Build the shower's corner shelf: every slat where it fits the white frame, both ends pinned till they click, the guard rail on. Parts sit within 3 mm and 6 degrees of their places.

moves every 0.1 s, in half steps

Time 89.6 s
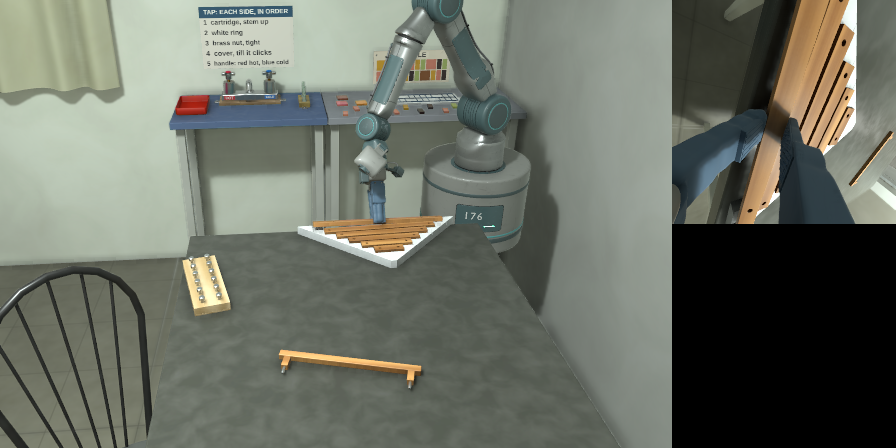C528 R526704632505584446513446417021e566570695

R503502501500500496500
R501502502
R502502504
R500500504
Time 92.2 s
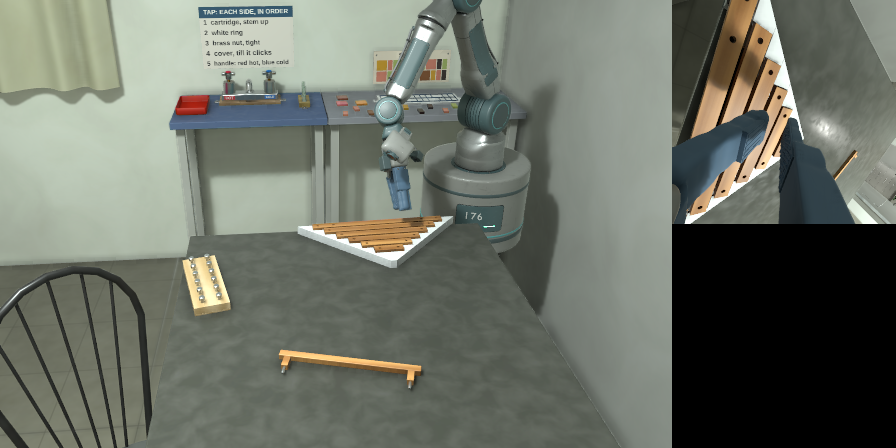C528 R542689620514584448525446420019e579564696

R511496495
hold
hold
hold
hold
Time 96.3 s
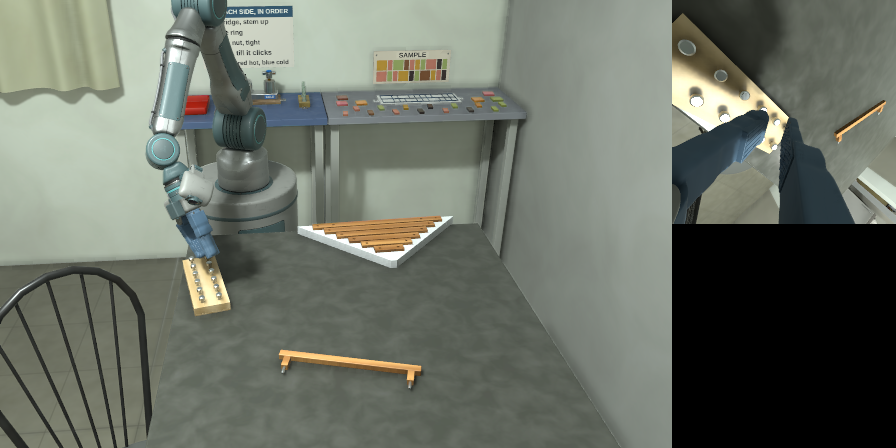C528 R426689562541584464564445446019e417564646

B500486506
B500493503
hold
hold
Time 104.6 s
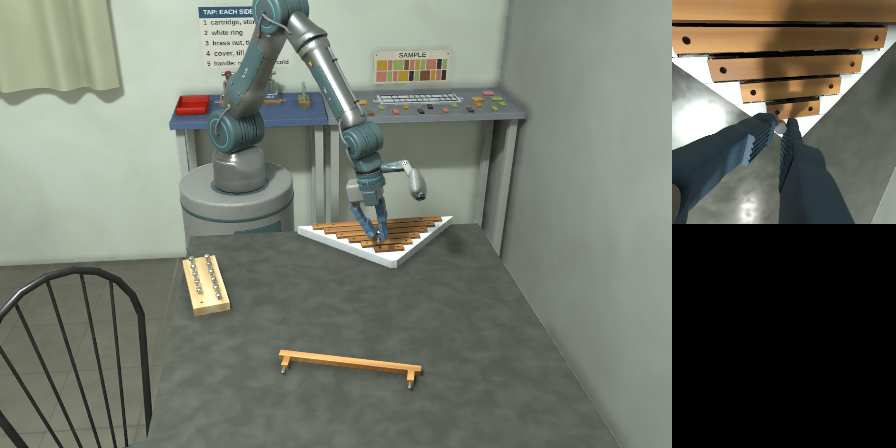C528 R527697597522597495596478481011e463569649

R502508499498500492500
R502508499497500490500
R502508499498500492500
R500510500497500495500
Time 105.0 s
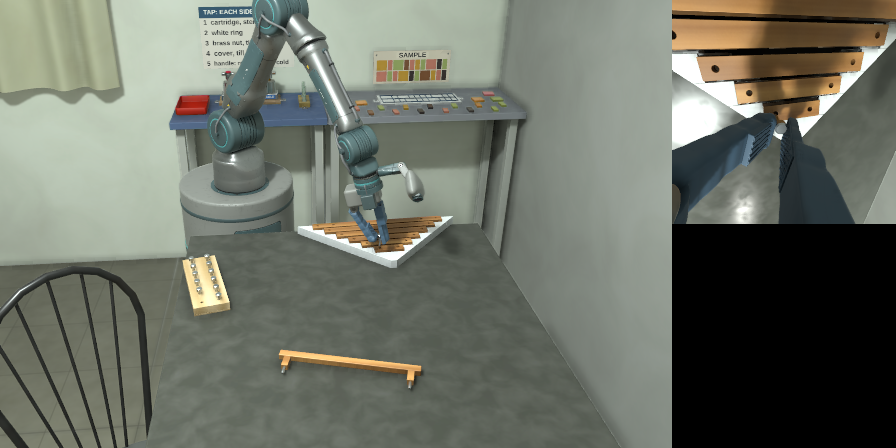C528 R527699597527596493594472481011e463569648

R500510500
R498510501
R498510501
R498508501
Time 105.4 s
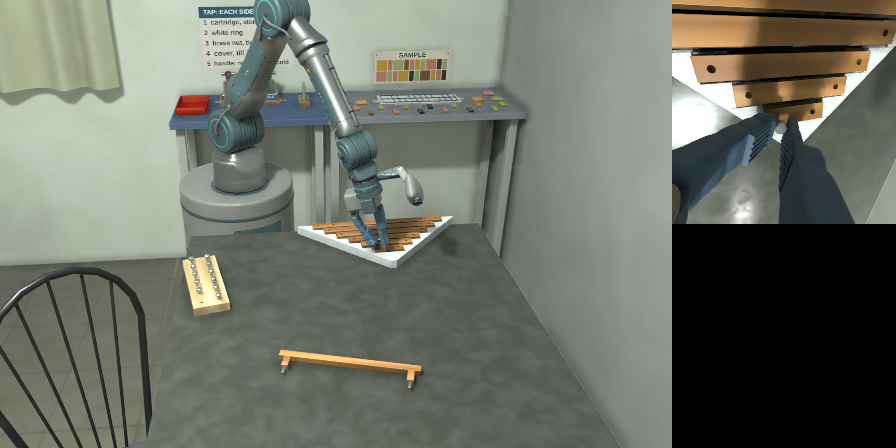C528 R527702597527596493594472481011e464570647

R498504501
hold
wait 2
R498504501
R498510501
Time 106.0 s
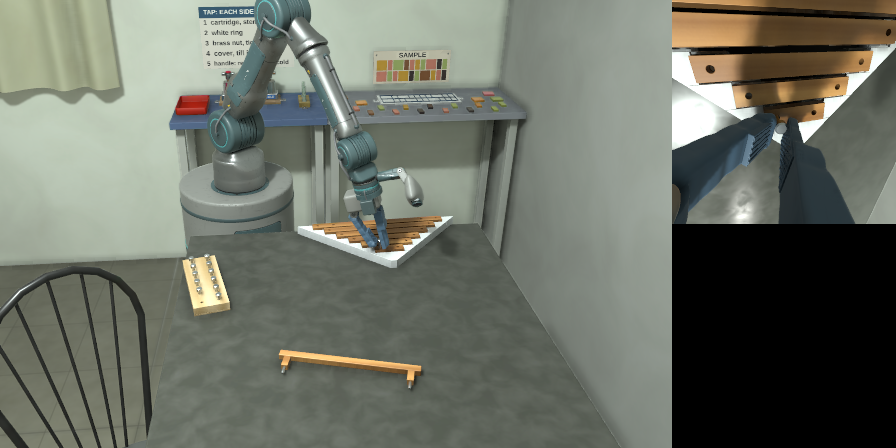C528 R527703597527596493594472481011e465570647

R498512501
R498512501
hold
R496502502500500500510
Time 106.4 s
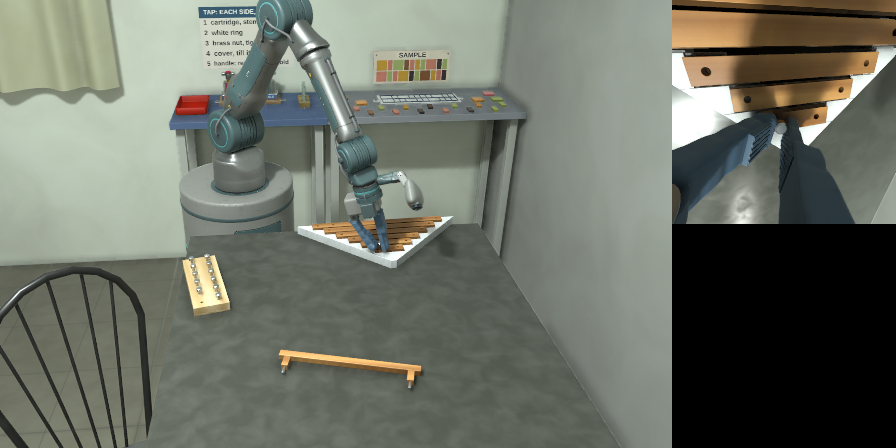C528 R527705597527596493594472481011e466571646

R496502502500500500508
hold
hold
hold
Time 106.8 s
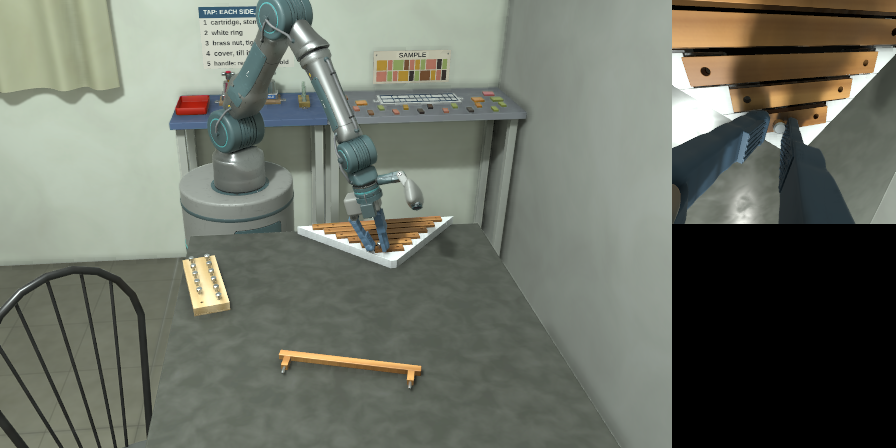C528 R528705597528596493594472481018e466571646

hold
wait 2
R496488500499500503500
R496472502501500506500
R498464501501500506500
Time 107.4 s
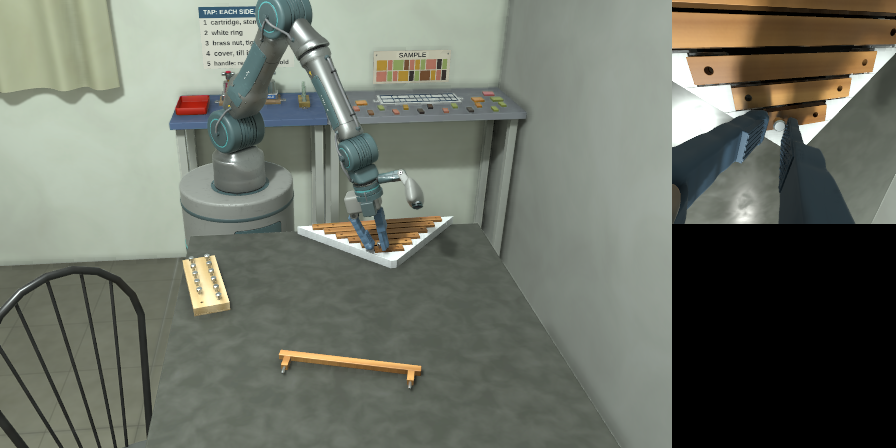C528 R527703597526596493594474480019e465570647

R496468502502500508500
R490478503502500508500
R486486503502500508500
R486494503504500507500
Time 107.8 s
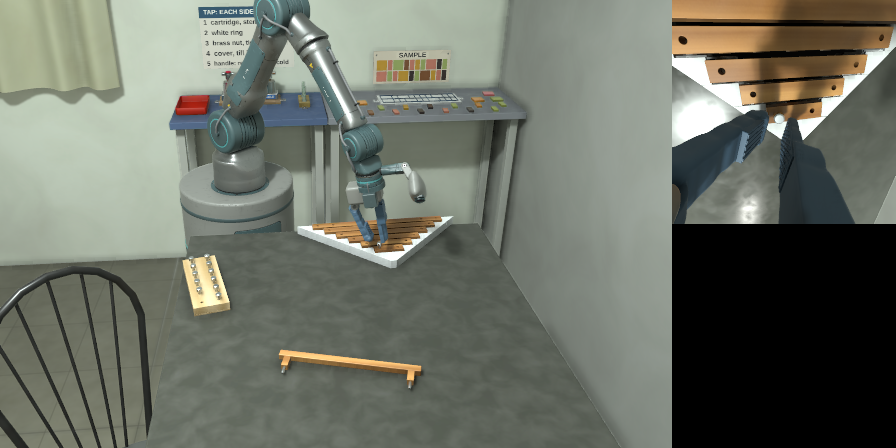C528 R526698598520598494596479480019e464569649

R487502502503500505500
R490510503502500504500
R495516503
R498516501
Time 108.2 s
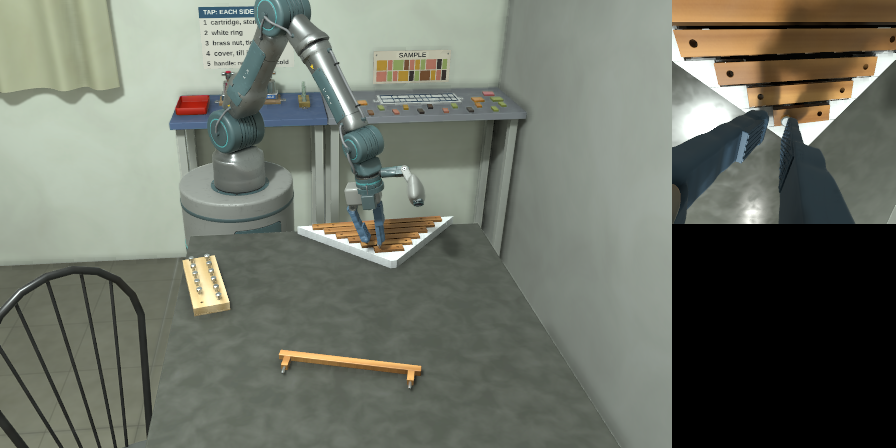C528 R524700598518598496596482480019e465570648

R501514502
R499514503
R497518504
R495516503
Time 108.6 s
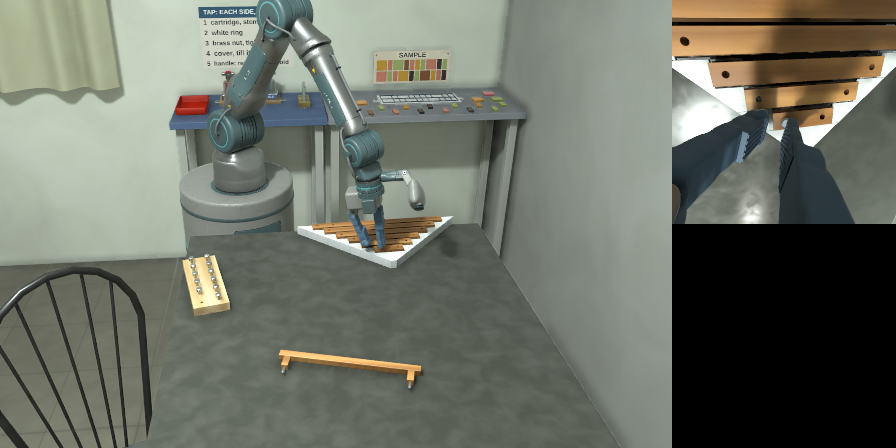C528 R525703598518598496596482480019e466571647

R495512503
R495514503
hold
hold
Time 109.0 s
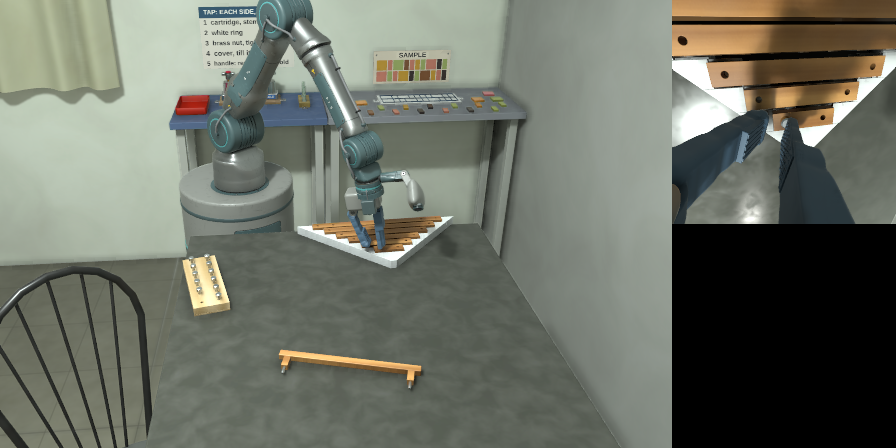C528 R525703598518598496596481480019e466571646

R495506503
R492496502
R479484495499498503500
R465472484498496501500
R444468468499496498500
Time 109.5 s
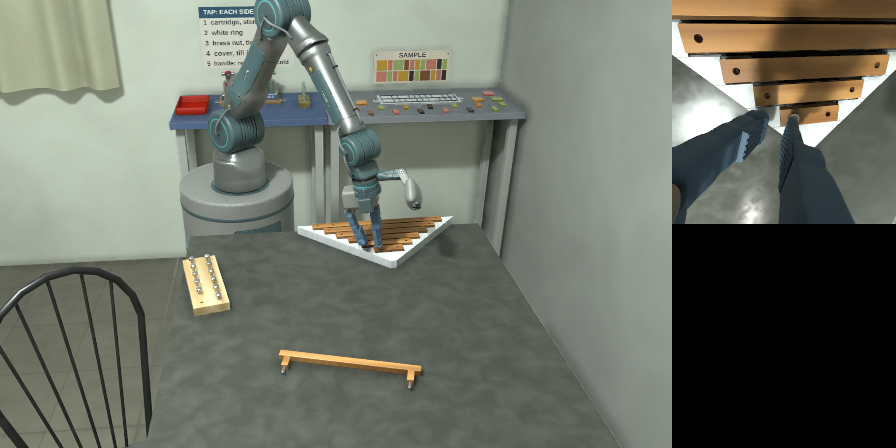C528 R523702597517598496596482481019e463570647

R427472456501494497500
R410482447499492498500
R404486443499492498500
R400490443499492498500
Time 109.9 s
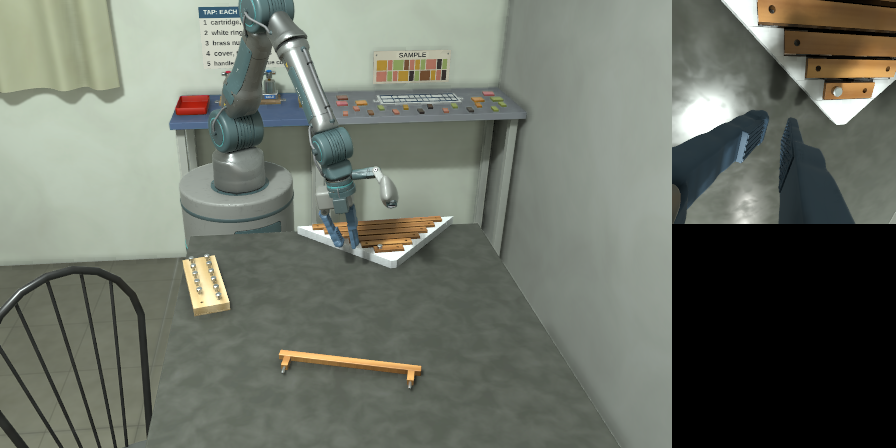C528 R505697587520598496597480486019e454567645

R401490440499492498500
R401492440499492498500
R401492440500492500500
R401494442500494500500
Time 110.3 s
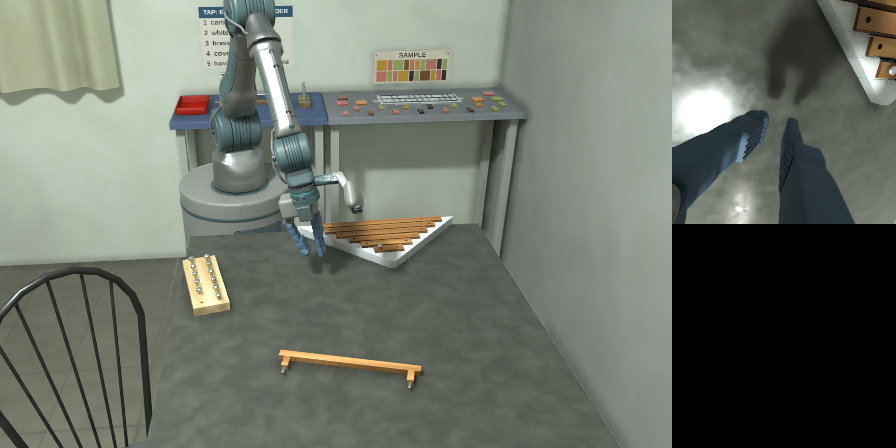C528 R485695574522598498597478491019e445567640

R401498442500492500500
R401502442499492498500
R402504439497492499500
R401506442497492499500
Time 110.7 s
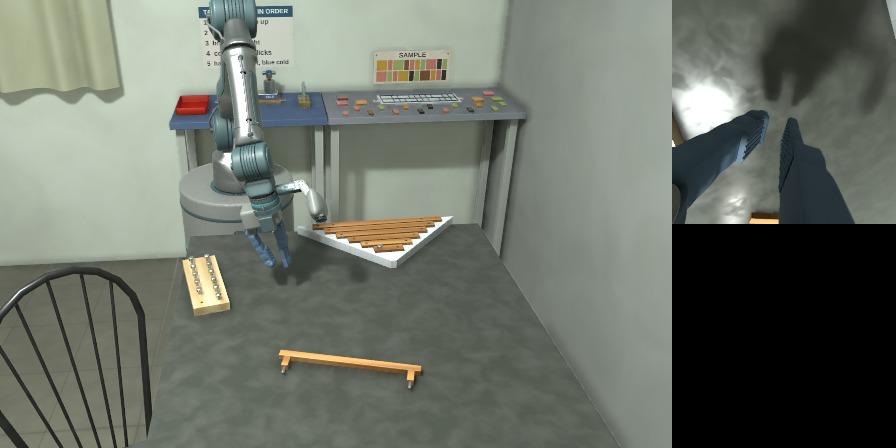C528 R465696562523597498597477497019e436570633

R401506442499492498500
R401506442499492498500
R406506442500494500500
R414506449500494500500
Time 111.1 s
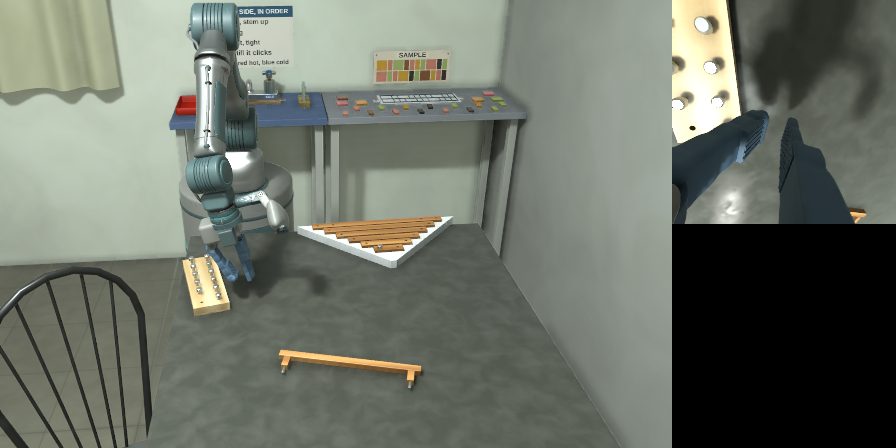C528 R448697552525597499597475502019e427575624

R427504456500494500500
R447502471
R467500483498498501500
R486498494
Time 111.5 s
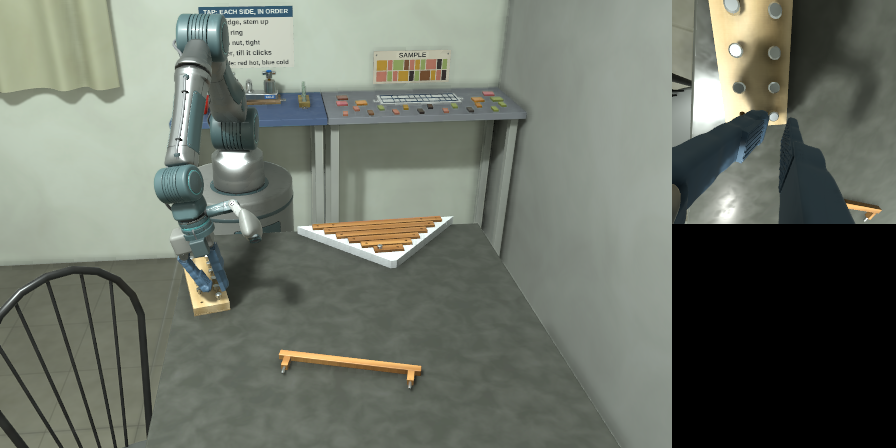C528 R434699544525597501597475505019e422579619

hold
R501498502
hold
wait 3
R504496503
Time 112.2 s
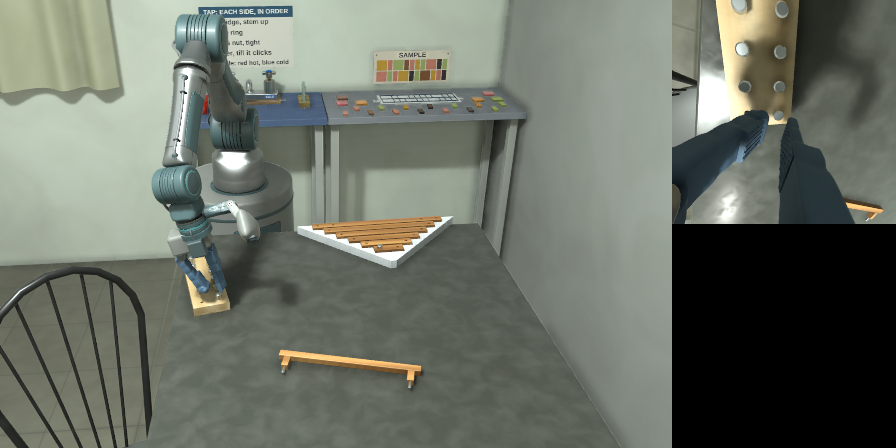C528 R433699543525597500597475505019e421579619

R504496504
hold
hold
hold
R501506502
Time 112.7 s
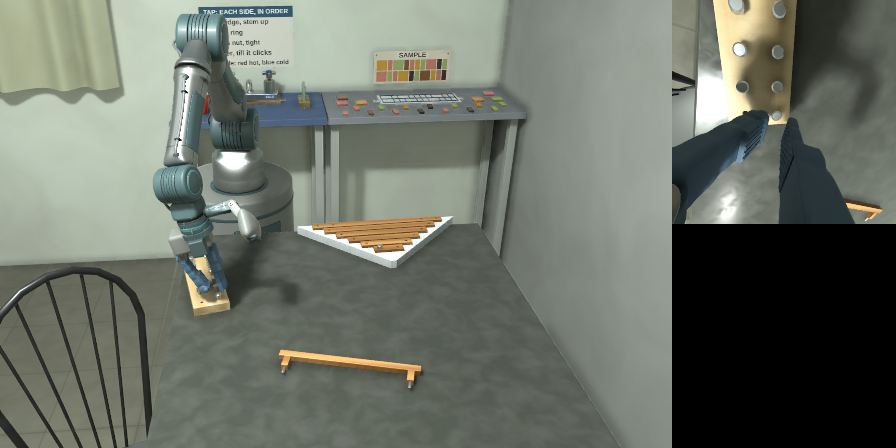C528 R434698543525597500597475505019e422579619

R504516503
R505530502
R505536502
R501530502
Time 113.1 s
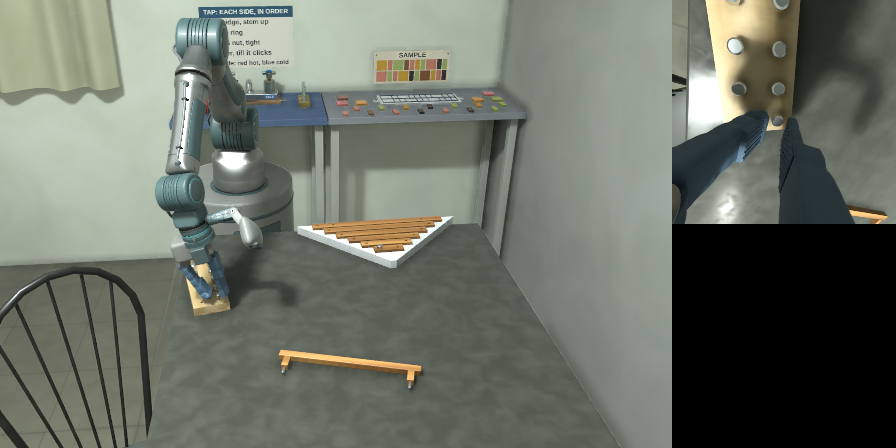C528 R434704543525597500597475505019e422581617

R499518503
hold
hold
hold
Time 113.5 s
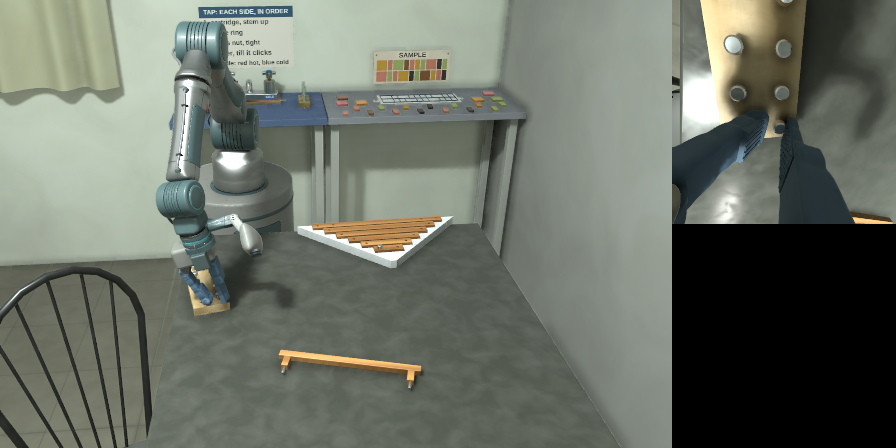C528 R434707543525597500597475505019e422582616

R501498502500500500481
hold
hold
hold
